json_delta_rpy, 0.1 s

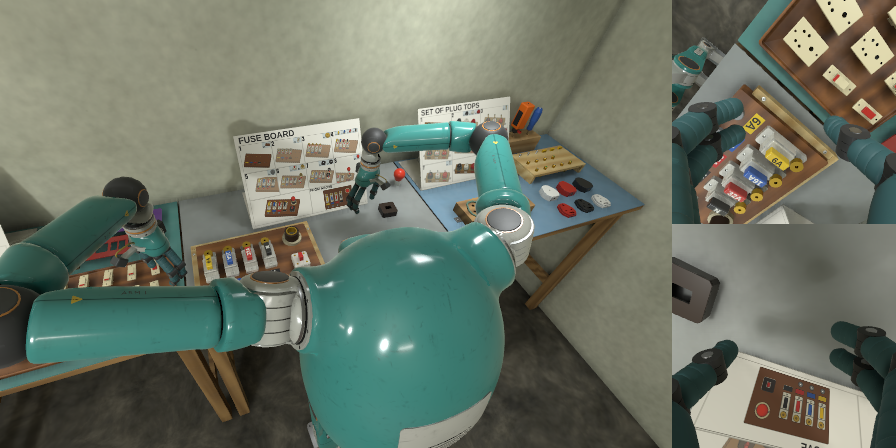R 459 -156 91, 1 0 -100, -43 90 0, 72, tips 0 -45 145, 12 44 147, -12 44 146. L 300 440 172, 1 0 -100, 75 66 1, 61, tips 0 40 145, 12 -39 146, -12 -38 146. Base. Camera -278 267 856, 63 -28 -72, -35 -93 6

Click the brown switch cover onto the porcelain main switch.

{"right": {"position": {"x": 3.0, "y": -23.1, "z": -3.4}, "rotation": {"roll": 0.0, "pitch": -0.2, "yaw": -6.4}}}
